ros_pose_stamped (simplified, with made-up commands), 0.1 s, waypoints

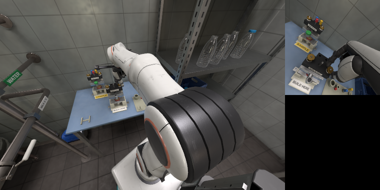R 540 -131 1030, 0 0 -100, 92 -39 0, 0, tips 4 51 176, 38 79 178, 9 63 99, -14 58 88, -31 58 79. Base. Camera 3 103 1461, 54 -46 -70, -65 -76 0
pose: {position: {x: 0.5404, y: -0.1309, z: 1.0304}, orientation: {x: -0.834, y: -0.552, z: -0.002, w: 0.000}}
gripper: {position: 0.0000}
thumb: {thumb_x: 0.0043, thumb_y: 0.0512, thumb_z: 0.1763}
index: {index_x: 0.0381, index_y: 0.0789, index_z: 0.1781}
middle: {middle_x: 0.0095, middle_y: 0.0633, middle_z: 0.0992}
ring: {ring_x: -0.0142, ring_y: 0.0585, ring_z: 0.0882}
little: {little_x: -0.0307, little_y: 0.0583, little_z: 0.0790}
base: {forward: 0.0000, left: 0.0000, turn_left: 0.000}

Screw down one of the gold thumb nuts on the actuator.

pose: {position: {x: 0.5404, y: -0.1311, z: 1.0302}, orientation: {x: -0.835, y: -0.550, z: -0.005, w: 0.002}}
thumb: {thumb_x: 0.0169, thumb_y: 0.0562, thumb_z: 0.1752}
index: {index_x: 0.0313, index_y: 0.0737, index_z: 0.1754}
middle: {middle_x: 0.0095, middle_y: 0.0632, middle_z: 0.0978}
ring: {ring_x: -0.0144, ring_y: 0.0583, ring_z: 0.0870}
little: {little_x: -0.0302, little_y: 0.0584, little_z: 0.0790}
base: {forward: 0.0000, left: 0.0001, turn_left: 0.000}
